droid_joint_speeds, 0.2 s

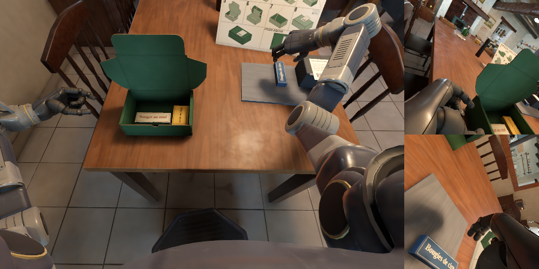R joints 27 59 16 51 32 -96 -111, 635 -416 871, 46 -13 -88, 31 95 2, 58, tips 15 10 125, 24 83 126, 7 83 126, -10 40 66, -21 39 60. L joints 58 42 -39 60 101 -88 -5, 524 281 875, -15 -94 -31, -99 16 0, 24, tips 15 -20 124, 15 -73 125, 7 -44 74, -10 -40 66, -22 -39 60. Torso joints 494. Base. Head -9 60. Camera 99 -11 1338, 49 -8 -87, -16 -99 0

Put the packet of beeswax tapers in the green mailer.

[0.15, 0.28, -0.03, -0.57, 0.03, 0.11, -0.39, 0.40, 0.000, 0.000, 0.000, 0.000, 0.000, 0.000, 0.000, 0.000, 0.000, 0.000, 0.000, 0.000, 0.000, 0.000, 0.000, 0.00, 0.00, 0.00, 0.00, 0.00, 0.00, 0.00, 0.75, 0.000, 0.000, 0.000, 0.000, 0.000, 0.000, 0.000, 0.000, 0.000, 0.000, 0.000, 0.000, 0.000, 0.000, 0.000, 0.000, 0.000, 0.000, 0.00, 0.00, 0.00]
